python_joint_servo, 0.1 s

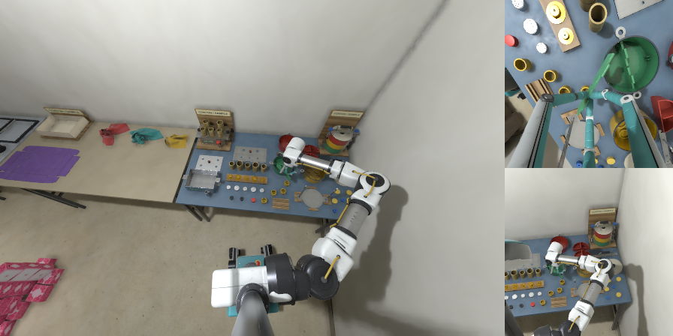R joints 100 50 -112 105 91 -74 115, 583 -271 123, 1 0 -100, 47 -88 0, 0, tips 0 -7 199, 5 4 199, -3 4 199. Torso joints 392. Base. Head -4 59. Camera 60 -14 1102, 51 -3 -86, -7 -100 0
arm.servo_j([1.744, 0.880, -1.947, 1.825, 1.591, -1.297, 2.003])
arm.gripper.move(0.000)
arm.move_thumb(0.000, -0.007, 0.199)
arm.move_index(0.005, 0.004, 0.199)
arm.move_middle(-0.003, 0.004, 0.199)
torso.move(0.392)
base.move(0.000, 0.000, 0.000)
head.move(-0.070, 1.029)

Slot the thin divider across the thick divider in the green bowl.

arm.servo_j([1.702, 0.771, -1.914, 1.584, 1.628, -1.289, 2.274])
arm.gripper.move(0.024)
arm.move_thumb(0.000, 0.013, 0.191)
arm.move_index(-0.018, -0.011, 0.187)
arm.move_middle(0.018, -0.011, 0.188)
